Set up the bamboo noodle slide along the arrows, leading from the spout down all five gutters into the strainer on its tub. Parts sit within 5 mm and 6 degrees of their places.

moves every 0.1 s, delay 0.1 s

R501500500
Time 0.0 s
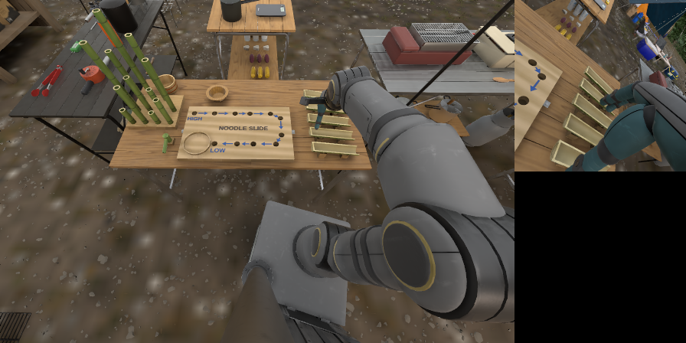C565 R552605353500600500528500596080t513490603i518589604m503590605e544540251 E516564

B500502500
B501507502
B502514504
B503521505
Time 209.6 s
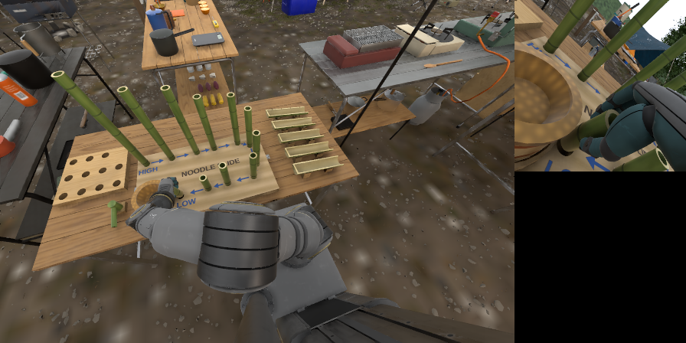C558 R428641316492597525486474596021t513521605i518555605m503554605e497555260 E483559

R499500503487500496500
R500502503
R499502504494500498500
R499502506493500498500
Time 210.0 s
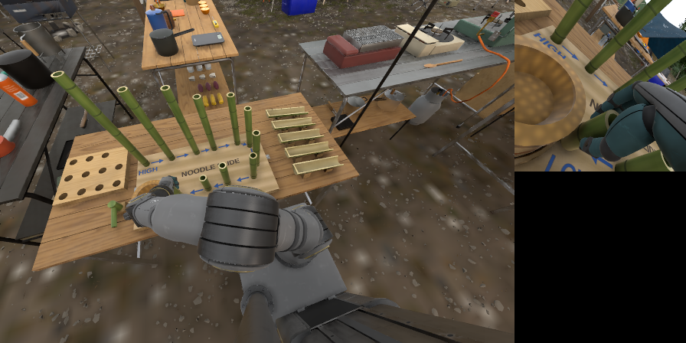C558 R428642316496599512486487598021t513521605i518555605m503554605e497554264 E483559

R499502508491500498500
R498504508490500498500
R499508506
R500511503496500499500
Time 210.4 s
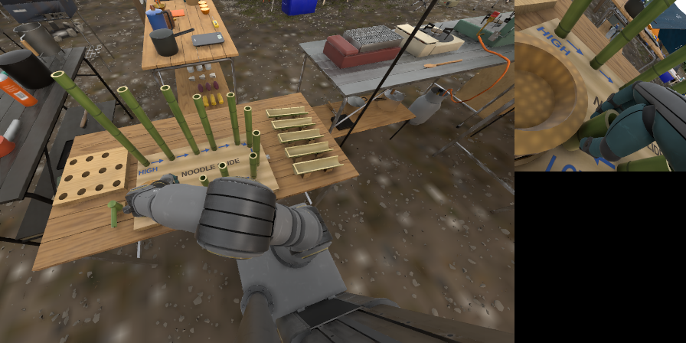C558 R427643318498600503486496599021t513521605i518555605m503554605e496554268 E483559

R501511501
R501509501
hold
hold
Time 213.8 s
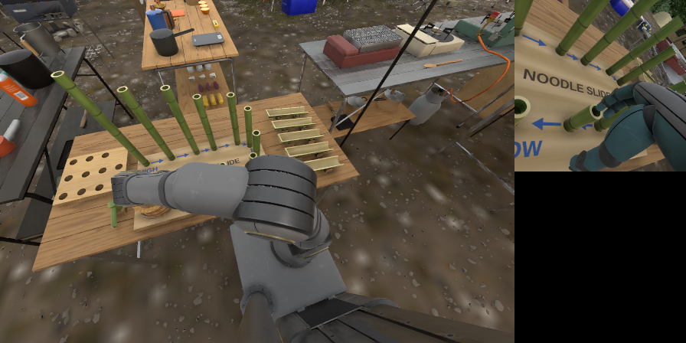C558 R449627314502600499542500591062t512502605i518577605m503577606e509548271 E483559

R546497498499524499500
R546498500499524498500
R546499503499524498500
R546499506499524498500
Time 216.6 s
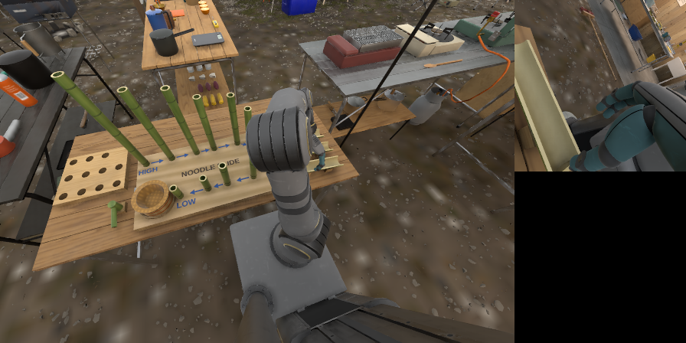C558 R550630341491599492568500427063t512502605i518577605m503577606e510551297 E483559

R530512515500523501500
R525514513500522501500
R519516510500519501500
R512516506500514501500
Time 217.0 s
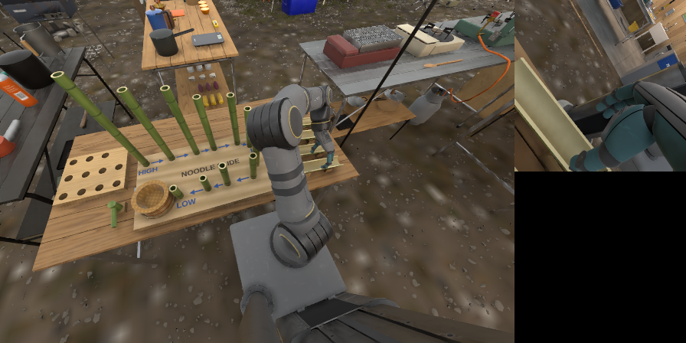C558 R562634347488599494542500409063t512502605i518577605m503577606e511560312 E483559

R507515503500509500500
R503511501501505500500
R501506501
hold
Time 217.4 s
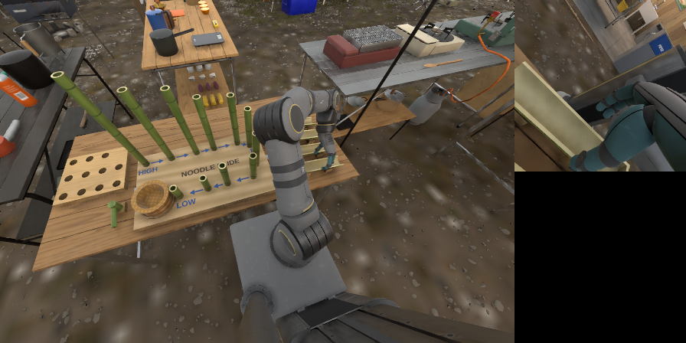C558 R565639348487599496530500405063t512502605i518577605m503577606e514565319 E483559

R500500500500500500500
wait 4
R500499500
hold
hold
hold
R499510499
R499521498
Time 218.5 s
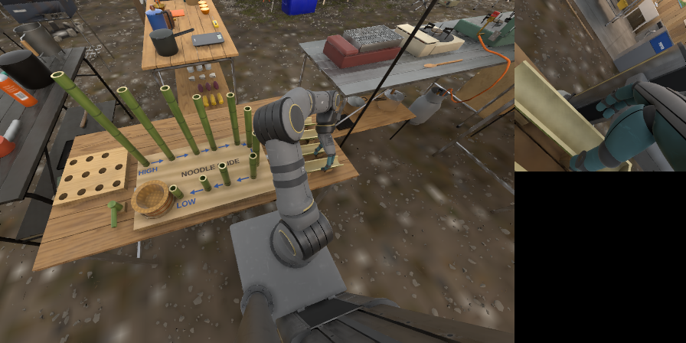C558 R565640348487599496529500404063t512502605i518577605m503577606e514565319 E483559

R499526499
R500523500
R500514500
hold
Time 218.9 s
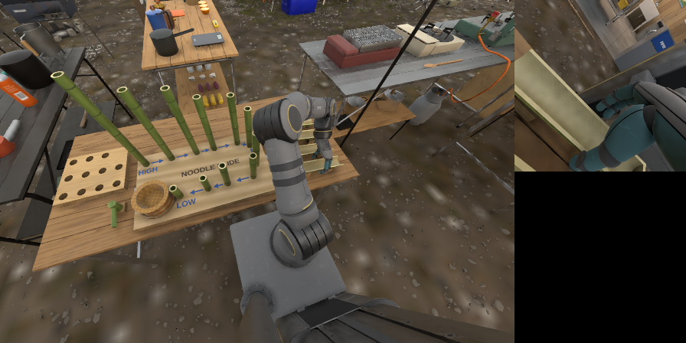C558 R565647348487599496529500404063t512502605i518577605m503577606e513567321 E483559

R500502500
Rt500501500i500498500m500498500
Rt500503500i500495500m500495500
hold
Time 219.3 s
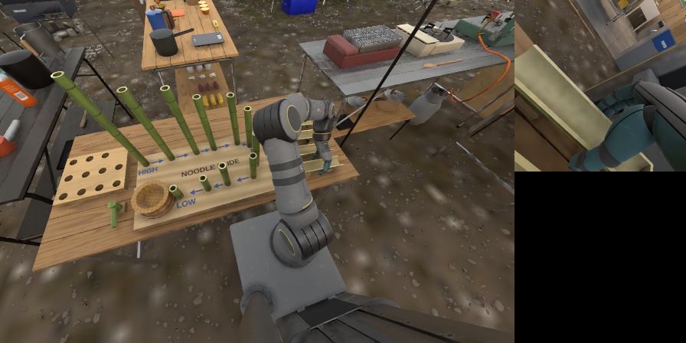C558 R565649348487599496529500404062t512502605i518576605m503577606e513568322 E483559

Rt500503500i500495500m500495500
Rt500503500i500495500m500495500
Rt500503500i500495500m500494500
Rt500503500i500495500m500494500
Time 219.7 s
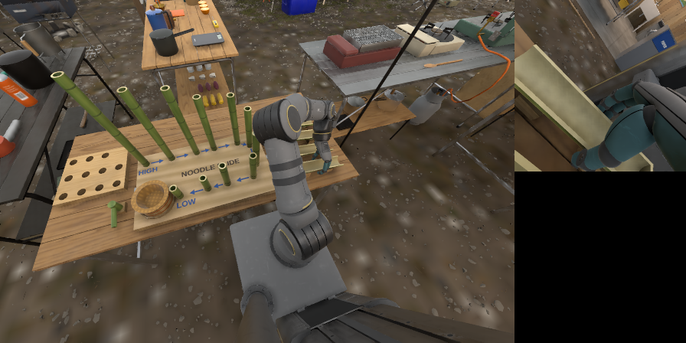C558 R565649348487599496529500404051t513505605i518569605m503570606e513568322 E483559

Rt500503500i500495500m500494500
Rt500503500i500495500m500494500
Rt500504500i500495500m500494500
Rt500500499i500499500m500498499
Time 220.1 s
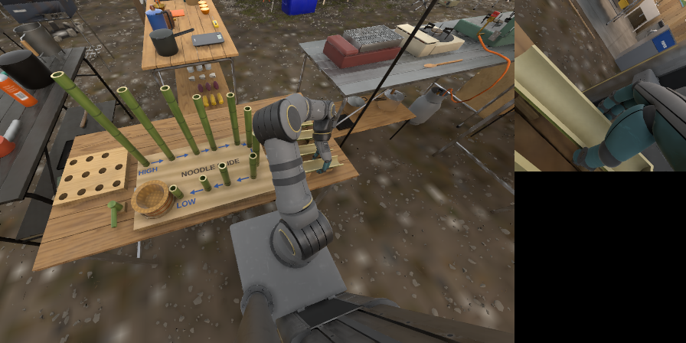C558 R565649348487599496529500404043t513508605i518564605m503564606e513568322 E483559

Rt500507499i500496499m500497498
Rt501513499i500492499m500495498
Rt501517498i499490498m500494498
hold
Rt501517498i499488498m501491498
hold
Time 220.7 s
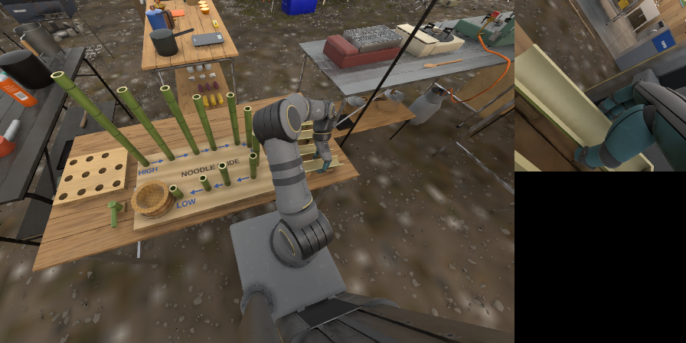C558 R565649348487599496529500404040t513510604i517563605m503563605e513568322 E483559

hold
R500491500
R500481500500499500500
R498473500500496500500
R496470499500491500500
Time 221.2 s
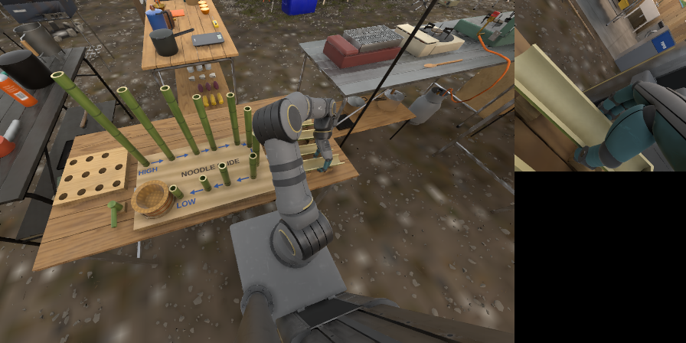C558 R565646348487599496529500404040t513510604i517562606m504563605e513567321 E483559

R491469497500485500500
R485468495500480500500
R479468493500477500500
R475468492499476500500
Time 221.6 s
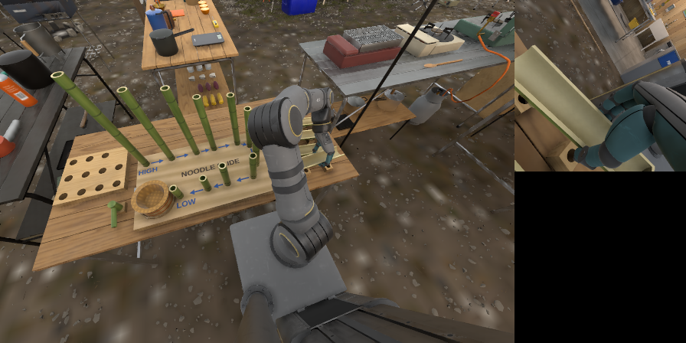C558 R562636347487599495543501410040t513510604i517562606m504562605e511560313 E483559

R473469491499476500500
R471469491499476500500
R470470490500476500500
R468470489500475500500
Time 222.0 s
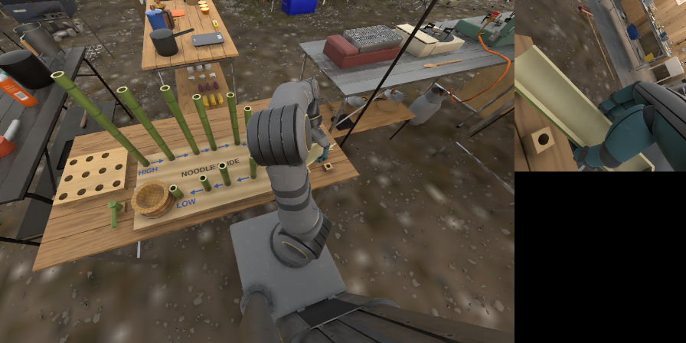C558 R552624343490599491570500428040t513510604i517562606m504562605e511551297 E483559

R468472489499475500500
R467473489498475500500e578489473
R467474490499475500500e577498485
R467473490500476501500e562504491
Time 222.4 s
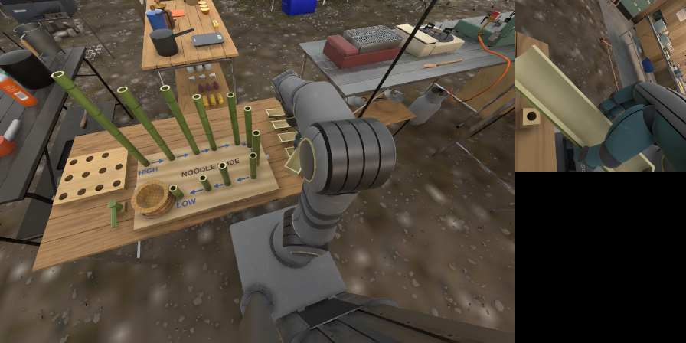C558 R541614340494599487587499451040t513510604i517562606m504562605e529544283 E483559

R467471489501476501500e542506494
R466471488500476500500e527505497
R466473488500475500500
R465475489499475500500
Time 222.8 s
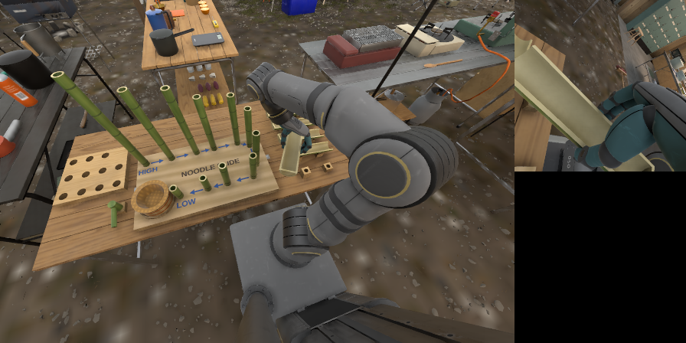C558 R530604336497599487598500478040t513510604i517562606m504562605e546546280 E483559

R465477489499476500500
R464478489499476500500
R464482490499476500500
R463487491500475501500e496500505
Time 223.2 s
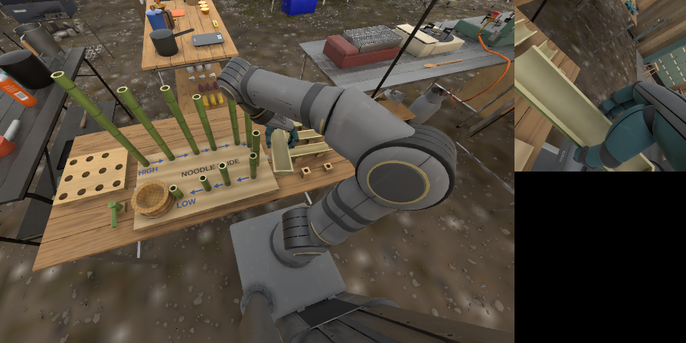C558 R518597332502599486600499507040t513510604i517562606m504562605e548546280 E483559

R462493492500475501500e493499505
R461498493500475501500e490498505
R461503494499476500500e485497503
R461506494499476500500
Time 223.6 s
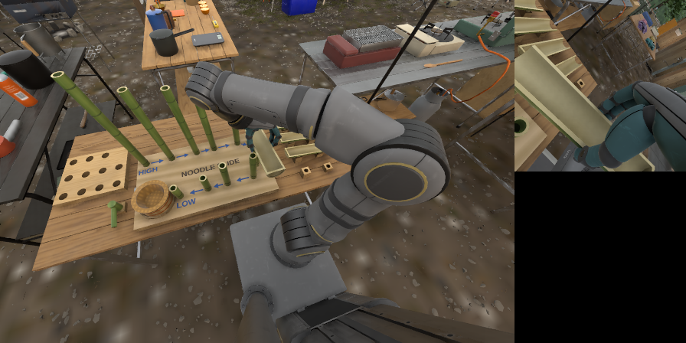C558 R505594329505599487593500536040t513510604i517562606m504562605e546546282 E483559

R460509495500476500500
R460510495500475500500
R459512496500475501500
R460512496500475501500
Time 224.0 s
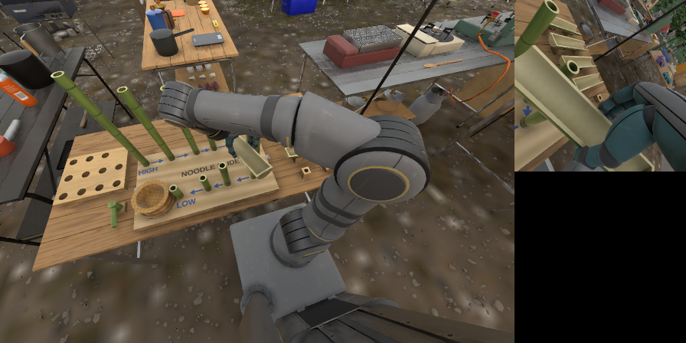C558 R491597327509599489579499561040t513510604i517562606m504562605e540545282 E483559

R460513497500476501500
R460512496500476500500
R460513497500475500500t500517498m500493499
R460513496500475501500
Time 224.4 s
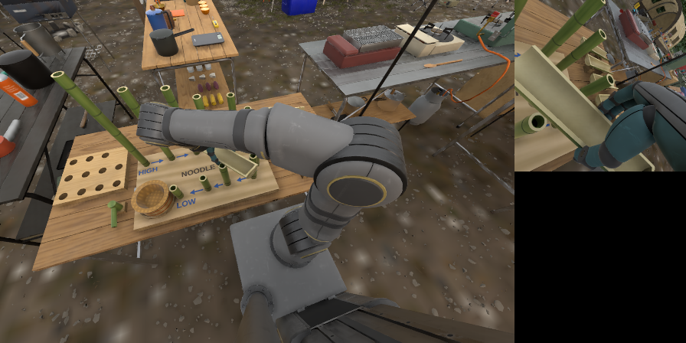C558 R477602326512599492558500581040t513510604i517562606m504562605e533544280 E483559

R460513496500475501500
R460513496500475501500
R461513496500476500500
R461514496500476501500
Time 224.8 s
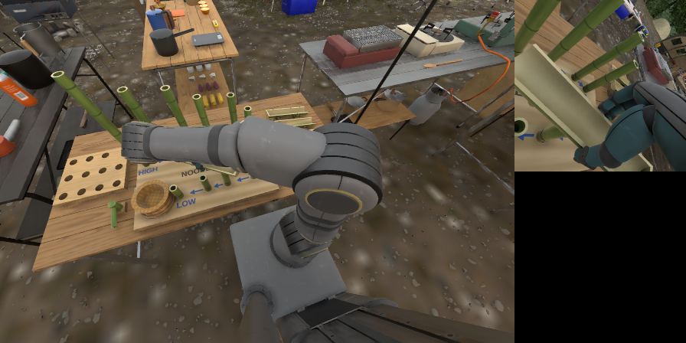C558 R465606325513599495535500594040t513510604i517562606m503562606e526544278 E483559

R462515496500475501500
R464516497500475501500
R467517497500475500500
R470519497500476500500
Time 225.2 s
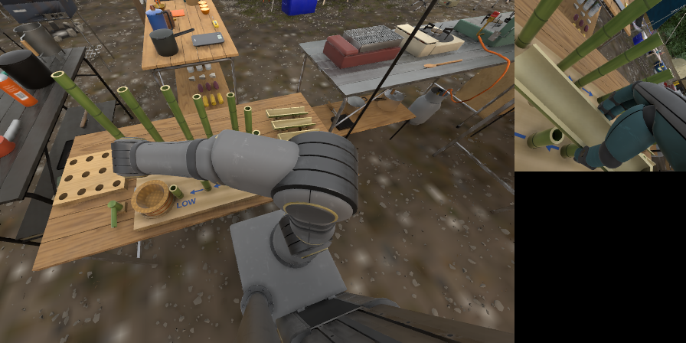C558 R451612323514599500503500600040t513510604i517562606m503562606e519545275 E483559

R476521498499478501500
R483522499499480501500
R490521499500484501500
R495518499500489501500
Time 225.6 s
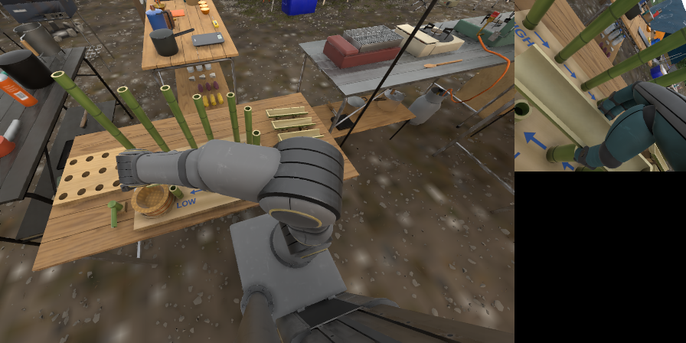C558 R442619322514599503478500597040t513510604i517562606m503562606e515546274 E483559

R498512500
hold
hold
hold
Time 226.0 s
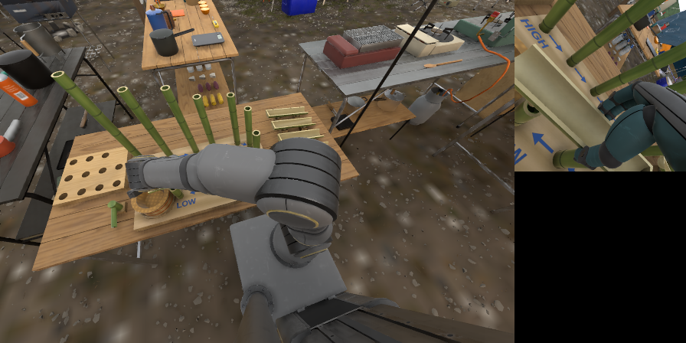C558 R441623322513599504471500596040t513510604i517562606m503562606e515546274 E483559

hold
hold
hold
R501499502
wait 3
R503505503501499499500
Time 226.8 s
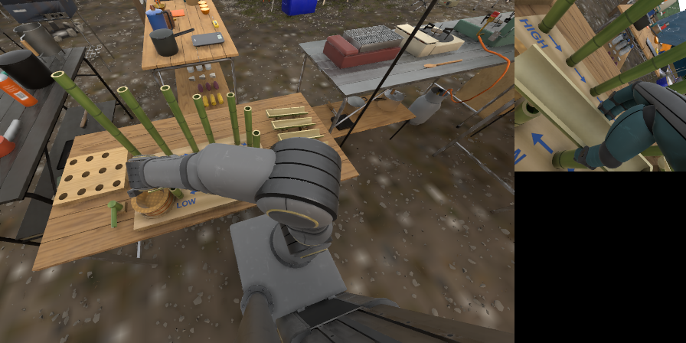C558 R441623322513599504471500596040t513510604i517562606m503562606e515546274 E483559

R505509505501499498500
R505510505
R503508503t500517498i501488497m500492497e495502496
R501507501
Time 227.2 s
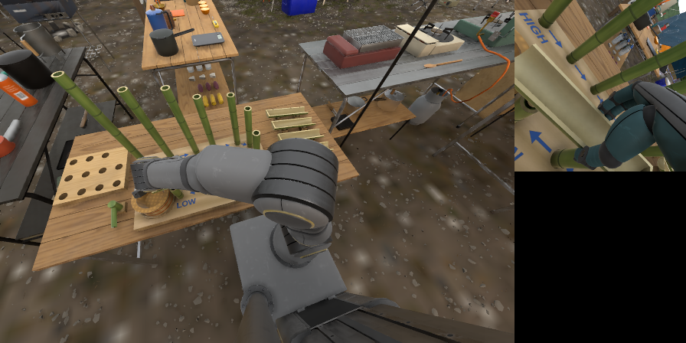C558 R443626324515599505470500595040t513510604i517562606m503562606e514546274 E483559

R501506501
R501507501
R501508501i499490498m500493498
R500508501
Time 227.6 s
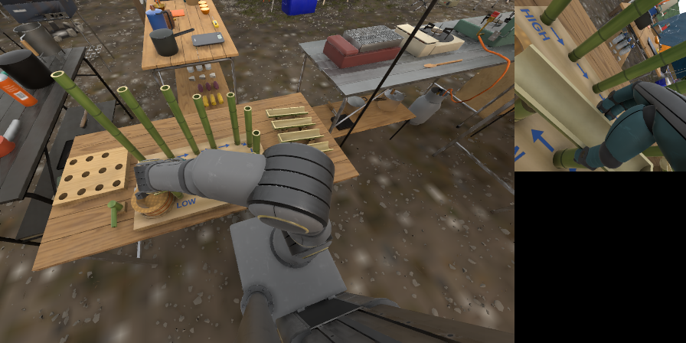C558 R443628324515599505470500595040t512509604i519561605m503562605e512547273 E483559

R500507501
hold
hold
hold
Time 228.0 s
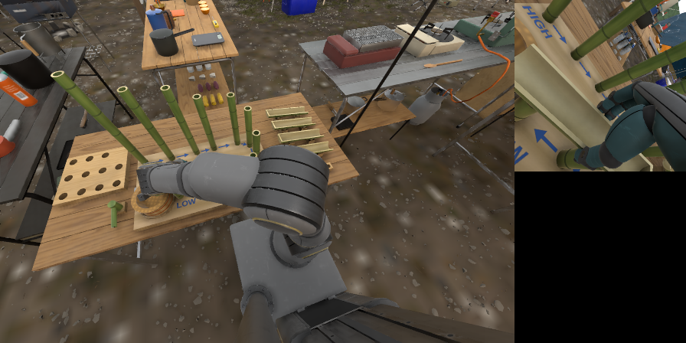C558 R442631324515599505470500595040t512509604i519562605m503562605e511547272 E483559

hold
Rt501509499i500495499m500496499
Rt500499500i500499500m500499500
Ri500501500m500501500
Rt500499500i500502500m500502500
Rt500499500i500502500m500503500
Rt500498500i500503500m500503500
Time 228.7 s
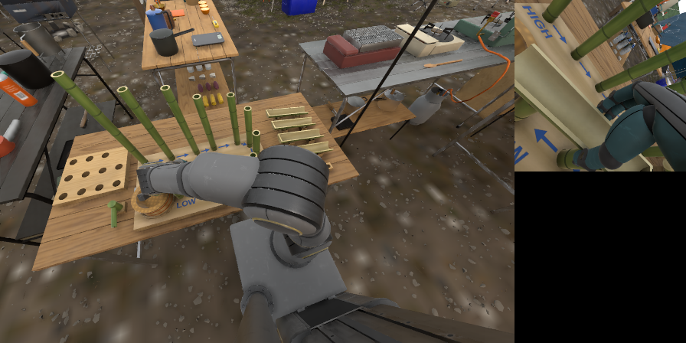C558 R442631324515599505470500595044t512507604i519564605m503564606e511547272 E483559

Rt500493500i500511500m500511500
Rt500494500i499511500
Rt500497500
Rt500501500
